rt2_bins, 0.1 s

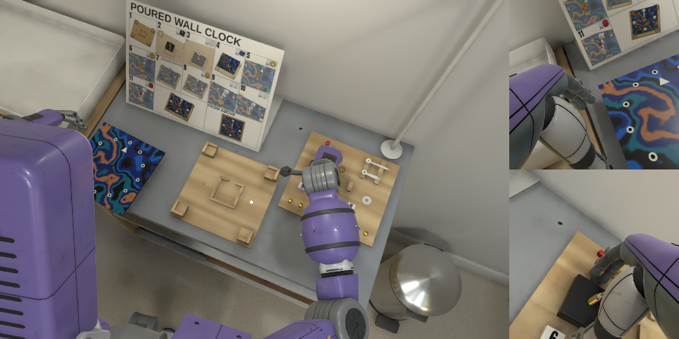R 599 -288 29, 0 0 -100, 99 -13 0, 72, tips 15 3 124, 24 90 126, 6 90 125, -10 40 66. L 473 356 75, -6 -25 -97, -99 15 2, 89, tips 15 5 125, 21 -99 125, 4 -99 125, -12 -100 122. Base. Camera 152 -238 1033, 37 11 -92, 28 -96 0

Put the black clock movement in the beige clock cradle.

0 128 128 128 128 128 128 97 128 133 128 128 124 128 128 124 128 128 128 128 128 128 128 128 128 128 18 128 128 128 128 128 128 128 128 128 128 128 128 128 128 128
